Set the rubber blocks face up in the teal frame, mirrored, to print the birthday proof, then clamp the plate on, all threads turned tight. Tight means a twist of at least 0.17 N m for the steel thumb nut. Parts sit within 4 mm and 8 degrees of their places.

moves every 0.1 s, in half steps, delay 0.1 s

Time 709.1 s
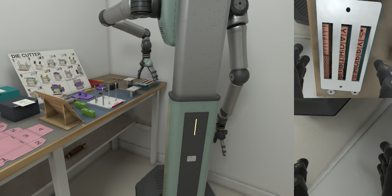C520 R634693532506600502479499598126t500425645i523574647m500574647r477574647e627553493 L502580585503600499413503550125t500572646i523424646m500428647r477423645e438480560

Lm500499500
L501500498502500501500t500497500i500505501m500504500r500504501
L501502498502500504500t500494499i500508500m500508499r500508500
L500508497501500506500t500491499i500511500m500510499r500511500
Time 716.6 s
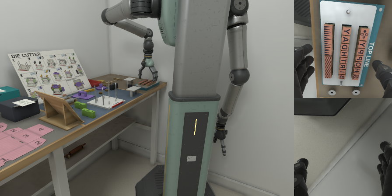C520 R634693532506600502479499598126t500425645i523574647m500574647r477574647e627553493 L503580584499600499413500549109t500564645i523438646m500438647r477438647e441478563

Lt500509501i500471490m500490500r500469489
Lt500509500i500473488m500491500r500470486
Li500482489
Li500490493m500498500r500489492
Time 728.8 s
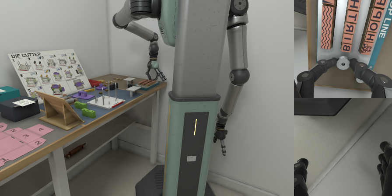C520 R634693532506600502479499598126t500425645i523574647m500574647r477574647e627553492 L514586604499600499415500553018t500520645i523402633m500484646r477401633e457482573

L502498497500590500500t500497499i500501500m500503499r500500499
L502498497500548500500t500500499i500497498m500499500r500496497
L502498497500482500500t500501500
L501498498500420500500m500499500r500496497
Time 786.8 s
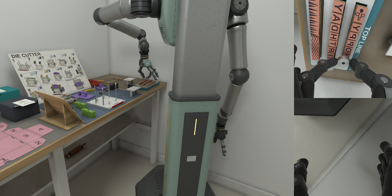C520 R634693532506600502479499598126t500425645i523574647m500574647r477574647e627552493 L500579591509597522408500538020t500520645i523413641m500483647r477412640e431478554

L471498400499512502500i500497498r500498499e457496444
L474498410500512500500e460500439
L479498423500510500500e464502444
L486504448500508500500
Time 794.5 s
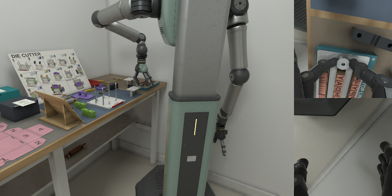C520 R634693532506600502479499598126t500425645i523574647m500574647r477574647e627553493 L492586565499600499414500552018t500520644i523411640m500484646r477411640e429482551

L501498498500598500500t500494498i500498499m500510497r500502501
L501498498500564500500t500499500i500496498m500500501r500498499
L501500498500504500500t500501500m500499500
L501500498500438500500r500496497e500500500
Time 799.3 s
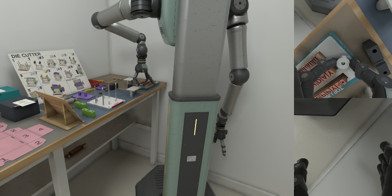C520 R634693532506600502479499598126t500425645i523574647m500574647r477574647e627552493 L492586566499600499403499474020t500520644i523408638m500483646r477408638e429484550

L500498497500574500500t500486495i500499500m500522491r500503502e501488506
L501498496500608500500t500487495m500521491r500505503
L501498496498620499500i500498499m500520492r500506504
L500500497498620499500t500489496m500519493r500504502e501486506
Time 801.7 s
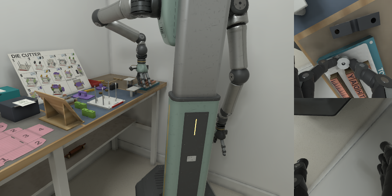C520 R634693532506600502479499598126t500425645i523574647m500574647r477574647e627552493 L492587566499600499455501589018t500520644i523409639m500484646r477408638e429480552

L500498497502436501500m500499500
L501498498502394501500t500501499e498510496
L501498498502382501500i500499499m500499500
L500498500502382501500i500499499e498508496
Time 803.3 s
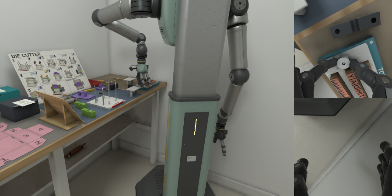C520 R634693532506600502479499598126t500425645i523574647m500574647r477574647e627552493 L492586566500600499454500589019t500521644i523410639m500484646r477412640e429480552

L498500499500436500500
L498500499502396501500t500501500m500500499e498508496
L501498498502382501500
L503498500502382501500
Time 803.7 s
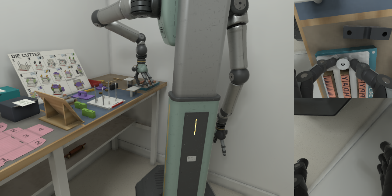C520 R634692532506600502479499598126t500425645i523574647m500574647r477574647e627552493 L492586565499600499417500556023t500522644i523406636m500481646r477407636e429481551

L502498501502382501500
L500500500502400501500t500502501i500492493m500499501r500491493e497506498
L498500499500438500500t500496499i500494495m500507498r500493494
L501498498500470500500t500490497i500500499m500516494r500499500
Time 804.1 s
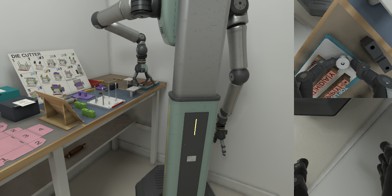C520 R634693532506600502479499598126t500425645i523574647m500574647r477574647e627552493 L492587566499600499402499482025t500523644i523403634m500480646r477403634e428484550

L501498498500488500500t500486495i500506505m500522490r500506505
Lt500489496m500519492r500506505
Lt500491497i500507505m500516494r500506505
Lt500493498i500507505m500514495r500507505
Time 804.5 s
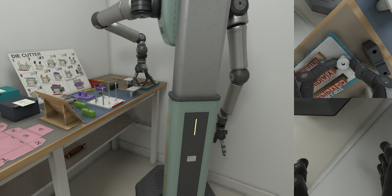C520 R634693532506600502479499598126t500425645i523574647m500574647r477574647e627552493 L492587566499600499404499474019t500520643i523405636m500483645r477406636e429484550

L498498499500528500500i500507504r500507504
L500498497500574500500t500496499i500507504m500509497r500504503
L500498497500606500500t500495499i500506504m500511497r500503502e502488507
L500498497498618499500t500493498i500506503m500514495r500504502
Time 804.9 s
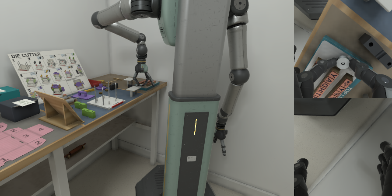C520 R634693532506600502479499598126t500425645i523574647m500574647r477574647e627552493 L492587566499600499400499509019t500520644i523414641m500483646r477412640e429484550

L500498497498620499500t500491497m500516494r500501501
L500498497500622500500t500490497i500502501m500518493r500501500e502486507
L500498497500600500500t500495499i500499500m500509497
L500498497500562500500t500501500i500497499m500499500
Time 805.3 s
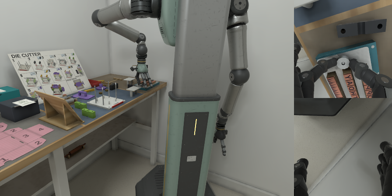C520 R634693532506600502479499598126t500425645i523574647m500574647r477574647e627552493 L492586566499600500444500583018t500520644i523418644m500483646r477413642e429481552

L501498498500504500500r500496497
L501498498500438500500m500499500r500495497
L501498498500396500500t500501500m500499500r500492495e498508496
L500498497502380501500r500495497
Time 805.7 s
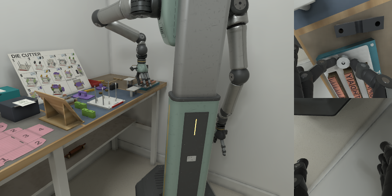C520 R634693532506600502479499598126t500425645i523574647m500574647r477574647e627552493 L492586566499600499441500581022t500521644i523416643m500481646r477417644e429481552

L501498498502378501500r500496497
L500500500502380501500t500499500r500497498e496510495
L500500500502402501500t500501500i500482486r500483487
L500498500502438501500t500497499i500483488m500507498r500483487
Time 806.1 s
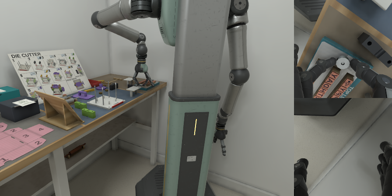C520 R634693532506600502479499598126t500425645i523574647m500574647r477574647e627552493 L492586566499600499400499495024t500522644i523416643m500480646r477415643e429483550

L501498498500496500500t500492498i500490493m500515495r500488491
L501498498498564499500t500486495i500505503m500523491r500499499
L500498497498604499500t500486495i500506505m500523490r500504503e501486506
L500498497500618500500t500486495i500507505r500505504
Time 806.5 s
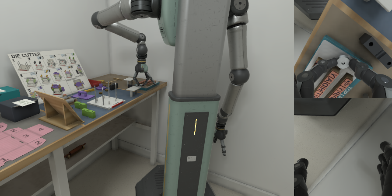C520 R634693532506600502479499598126t500425645i523574647m500574647r477574647e627552493 L492586566499600499400499509018t500519644i523405635m500484646r477405636e429484550

L500498497500622500500t500487496i500507504m500521492r500504502
L500498497498620499500t500489496i500506504m500519492r500502501e502484507
L500498497498600499500t500494498i500500501m500510496r500500499
L500500497500564500500t500500499i500496498m500500499r500498499
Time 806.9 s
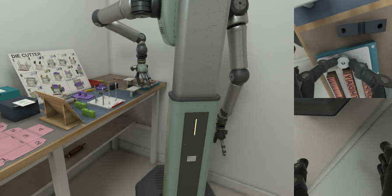C520 R634693532506600502479499598126t500425645i523574647m500574647r477574647e627552493 L492586566499600499444500583018t500519644i523412640m500484646r477411639e429481552

L500498497500504500500i500496497m500500499
L500498497500438500500t500501500m500500499
L500500497502394501500i500496497m500501500e498510496
L501500498502380501500t500501500i500498498m500499500
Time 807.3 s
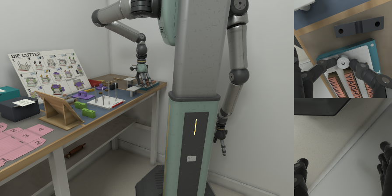C520 R634693532506600502479499598126t500425645i523574647m500574647r477574647e627552493 L492586566499600499432500574021t500521644i523411640m500482645r477408638e429481551

L503498500502380501500
L502498501502382501500i500497498e496510495
L500498500502402501500t500498500i500486489m500505499r500489491
L498498499500436500500t500493498i500489491m500512496r500492494
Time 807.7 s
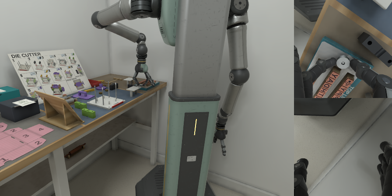C520 R634693532506600502479499598126t500425645i523574647m500574647r477574647e627552493 L492586566499600499400499495023t500522644i523411640m500481646r477408638e429483550

L500500497500496500500t500487496i500495496m500521492r500497497
L500500497500564500500t500485495i500503502m500523490r500504503e502494504
L500498497500606500500i500504503m500524490r500506505
L500498497498618499500t500486495i500503502r500507505e502486507
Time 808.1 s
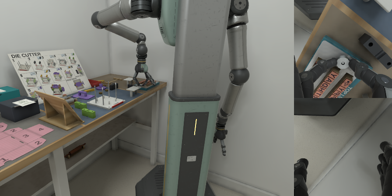C520 R634693532506600502479499598126t500425645i523574647m500574647r477574647e627552493 L492586566499600499401499510018t500519644i523408638m500483645r477404635e429484550

L501498498498618499500i500501501r500507505
L501498498498620499500t500487495m500521491e504486508
L501498498500598500500t500493498m500511496r500501500
L500498497500562500500t500499500m500499500r500496497
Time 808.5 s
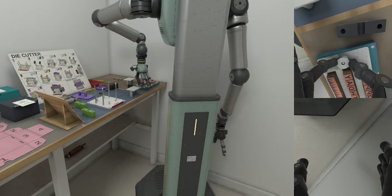C520 R634693532506600502479499598126t500425645i523574647m500574647r477574647e627552493 L492586566499600499444500583018t500519644i523411640m500484645r477411640e429481552

L501498498500504500500t500501500
L501500498500438500500r500496498e498502499
L501500498502394501500t500501500m500500499
L501498498502382501500
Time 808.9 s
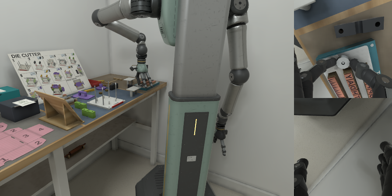C520 R634693532506600502479499598126t500425645i523574647m500574647r477574647e627552493 L492586566499600499432500574022t500521644i523410640m500481646r477407637e429480552

L500498497502380501500m500501500
L500498500502380501500t500500499e496510495
L500500500502400501500t500499500i500487490r500491492
L500500500502438501500t500494498i500490492m500509497r500493494
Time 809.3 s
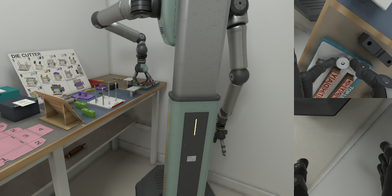C520 R634693532506600502479499598126t500425645i523574647m500574647r477574647e627552493 L492586566499600499400499495023t500521644i523410639m500480646r477407637e429483550

L501498498500470500500t500489497i500494496m500517494r500498498
L500498497500490500500t500488496i500503502m500518493r500506505
Lt500490497i500505504m500515495r500506505
L500498497500500500500t500492498i500506505m500512496r500506505
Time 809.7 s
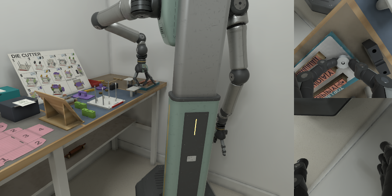C520 R634693532506600502479499598126t500425645i523574647m500574647r477574647e627552493 L492586566499600499403499474018t500519644i523405636m500483645r477404635e428484550

Lt500495499i500507504m500509498r500505504
L501498498500526500500t500492497i500503502m500514495
L502498497500574500500t500490497i500503502m500516494e502490507
L502500497498608499500i500505503r500501501
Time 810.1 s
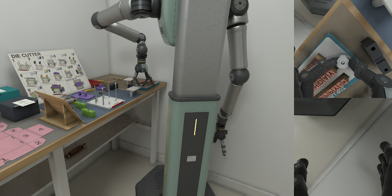C520 R634693532506600502479499598126t500425645i523574647m500574647r477574647e627552493 L492586566499600499401499489018t500519644i523411640m500483646r477410639e428484550

L502500497498618499500t500491497i500505503m500515495e502488507
L501498496498620499500i500503502m500513495
L500498497498620499500t500492497i500502501m500511496e504484508
L500500497500600500500t500496499i500501500m500506498
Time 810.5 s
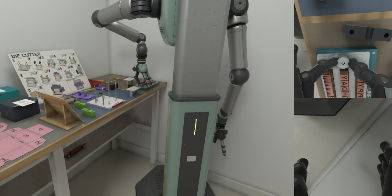C520 R634693532506600502479499598126t500425645i523574647m500574647r477574647e627552493 L492586566499600499428500569018t500519644i523415642m500483646r477411640e429482551

L501500496500562500500t500499500i500500499m500501500
L500498497500504500500t500501500i500498499m500499500
L501500498500436500500
L501500498502394501500t500501500i500499500m500499500e498512496
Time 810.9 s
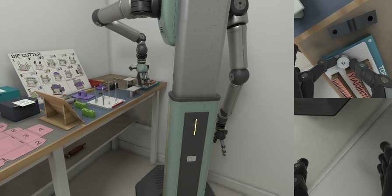C520 R634693532506600502479499598126t500425645i523574647m500574647r477574647e627552493 L492586566499600499448500586021t500521645i523415642m500482646r477412641e429480552

L500498497502382501500m500499500
L501498498502382501500t500501499
L500498500502380501500m500499499e498508496
L500500500502400501500t500500501i500483487m500499500r500485488
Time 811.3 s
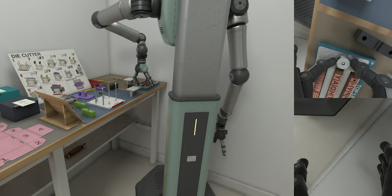C520 R634693532506600502479499598126t500425645i523574647m500574647r477574647e627552493 L492586565499600499401499515023t500522644i523414642m500481646r477412641e429483551

L500498500503438500500t500500501m500501500
L501498498501496498500t500495499i500487491m500509498r500488491
L501498498498562499500t500489496i500501501m500518494r500498498
L500500497497604500500t500484494i500506505m500525490r500504503e505486511
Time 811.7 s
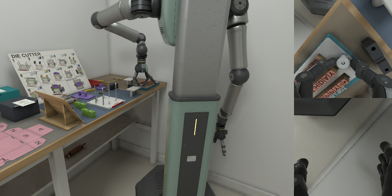C520 R634693532506600502479499598126t500425645i523574647m500574647r477574647e627552493 L492586566500600500401500489022t500521645i523399630m500482646r477400631e428484550

L500500497500618500500i500508506m500522490r500506505
L500498497500620500500i500505504m500520491r500506505
L500498497498620499500t500489496i500503502m500518493r500506505e502486507
L501498498498600499500t500494498i500499499m500509497r500502501
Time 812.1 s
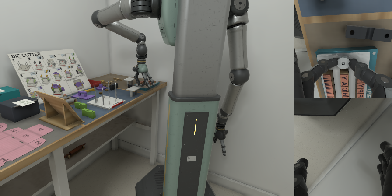C520 R634693532506600502479499598126t500425645i523574647m500574647r477574647e627552493 L492586566499600499428500569018t500520644i523410639m500484645r477405636e429482551

L501498498500564500500t500499500i500497498m500500501r500497497
L501498498500504500500t500501500m500499500
L501498498502436501500r500496497
L501500498502394501500t500501499m500500499e498510496
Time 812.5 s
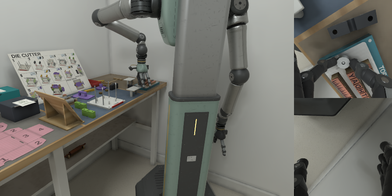C520 R634693532506600502479499598126t500425645i523574647m500574647r477574647e627552493 L492586566499600499448500586021t500521645i523409639m500482646r477405635e429480552

L500500497502382501500m500500499
L500498500502382501500
L500498500502382501500e496510495
L500498500502400501500t500502501i500490491m500499501r500494495
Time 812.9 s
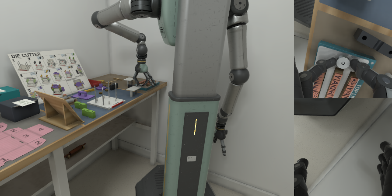C520 R634693532506600502479499598126t500425645i523574647m500574647r477574647e627552493 L492586566499600499401499516023t500522644i523408638m500481646r477403634e429483551

L501498498500436500500t500496499i500491493m500508498r500496497
L501500498500496500500t500490497i500495496m500517494r500502501
L500500497500564500500t500484495i500502501m500524490r500506505e501488506
L500498497500606500500t500486495i500506505
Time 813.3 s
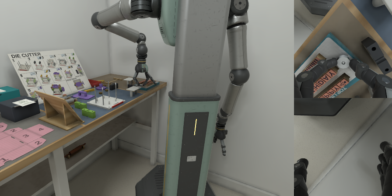C520 R634693532506600502479499598126t500425645i523574647m500574647r477574647e627552493 L492586566499600499402499482020t500521644i523401633m500483645r477400632e429484550

L500498497498620499500t500486495i500506505m500523490r500506505
L500498497498620499500i500507505r500506505
L500498497498620499500i500505504m500522491e502486507
L500498497500600500500t500493498i500501500m500511496r500501500
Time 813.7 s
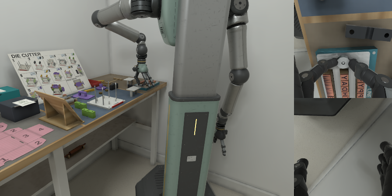C520 R634693532506600502479499598126t500425645i523574647m500574647r477574647e627552493 L492586566499600499428500569017t500519643i523410639m500484645r477409638e429482551

L500498497500562500500t500501500i500495496m500501500r500496497
L500498497500504500500i500494496m500500499
L501500498500436500500m500499500r500498499
L501500498502394501500t500500499r500499499e495508496
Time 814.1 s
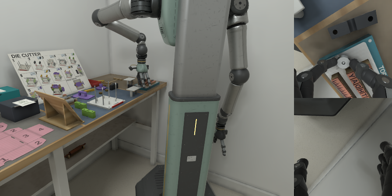C520 R634693532506600502479499598126t500425645i523574647m500574647r477574647e627552493 L492586566499600499449500586021t500521644i523406637m500482646r477406637e429480552

L498500499502382501500
L500498500502382501500
L502498501502378501500m500501499e498510496
L501498498502400501500t500500502i500492493m500499501r500488490
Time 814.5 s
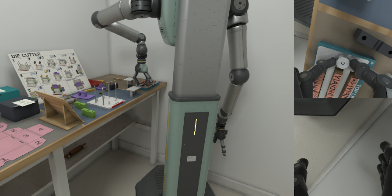C520 R634693532506600502479499598126t500425645i523574647m500574647r477574647e627552493 L492586566499600499401499516022t500521643i523405636m500481646r477410639e429483550

L501498498500436500500t500498500i500493494m500507498r500488490
L501500498501470498500t500492498i500497497m500517494r500492494
Lt500487495i500505504m500523490r500499499
L500498497500498500500t500489496m500518493r500503503
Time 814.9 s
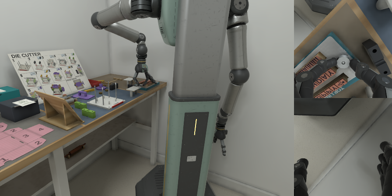C520 R634693532506600502479499598126t500425645i523574647m500574647r477574647e627552493 L492586566500600500403499474020t500521644i523400632m500483646r477404635e428484550

Lt500491498i500506505m500515495r500505504
Lt500493498i500507505m500513496r500504503
L500498497500528500500t500489496i500507505m500519493
L500500497500574500500t500487495i500506504m500521491e504488508
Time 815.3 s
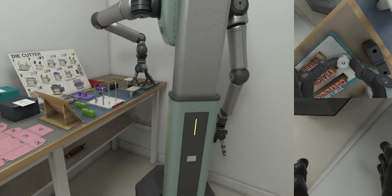C520 R634693532506600502479499598126t500425645i523574647m500574647r477574647e627552493 L492586566500600499404499474020t500520644i523407637m500483646r477408638e428484550

L501500496500608500500i500505503r500502501
L500498497500618500500m500520492
L500500497498620499500t500488496i500503502
L500500497498620499500i500504502m500519492r500503502e506484509
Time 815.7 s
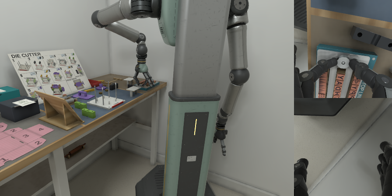C520 R634693532506600502479499598126t500425645i523574647m500574647r477574647e627552493 L492586566500600500414500552019t500520644i523414641m500483646r477411640e429482551

L500498497500598500500t500494498i500501501m500510497r500501501
L500498497500564500500t500499500i500499499m500500501r500499500
L500500497500504500500t500501500m500499500r500499499
L500500497502436501500
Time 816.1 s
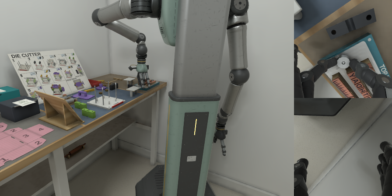C520 R634693532506600502479499598126t500425645i523574647m500574647r477574647e627552493 L492586566500600499458500591020t500521644i523415642m500483646r477412640e429480552

L501500498502394501500t500501499m500500499r500498499
L502498501502382501500m500499500e500510497
L500498500500380500500m500499500
L503498500502380501500
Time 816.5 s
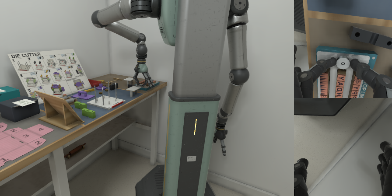C520 R634693532506600502479499598126t500425645i523574647m500574647r477574647e627552493 L492586566499600499407499537024t500522643i523414641m500481646r477413641e429482551

L501500498502400501500t500499501i500484488r500485488
L500498500500438500500t500498500i500485489m500508498r500487489e498502499
L500498497500496500500t500494499i500493495m500514495r500492494
L500498497500562500500t500501501i500494495m500499500r500493494
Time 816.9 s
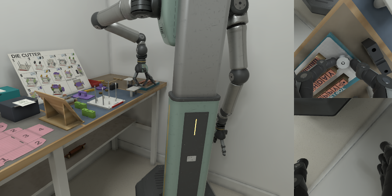C520 R634693532506600502479499598126t500425645i523574647m500574647r477574647e627552493 L492586566499600499402499479022t500521644i523402633m500482646r477404635e428484550

L500498497500606500500t500500501m500502500e501486506
L500498497498620499500t500494498i500499500m500511496r500497497
L500500497498620499500t500487495i500506505m500522491r500502502
L500500497498620499500t500485494i500506505m500524489r500506505e504486508
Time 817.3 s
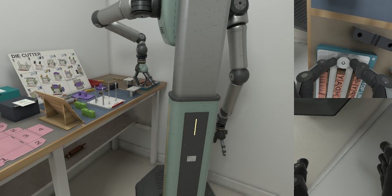C520 R634693532506600502479499598126t500425645i523574647m500574647r477574647e627552493 L492586566499600499414500552021t500521644i523399631m500483646r477401632e429482551

L500498500500598500500t500493498i500502501m500512496r500501501
L501498498500562500500t500501501i500496496m500498501r500497498
L501498498500504500500
L501498498502438501500t500502500m500498500
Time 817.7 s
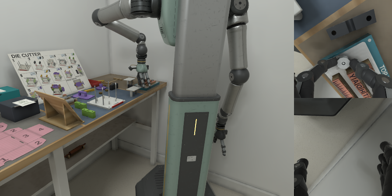C520 R634693532506600502479499598126t500425645i523574647m500574647r477574647e627552493 L492586565499600499458500591021t500522644i523402633m500482646r477403634e429480552

L501500498502394501500m500498500
L500500500502382501500e496510495
L500498500502382501500t500501500i500499500m500498500r500497497
L501498498502380501500i500499499m500498500r500496497
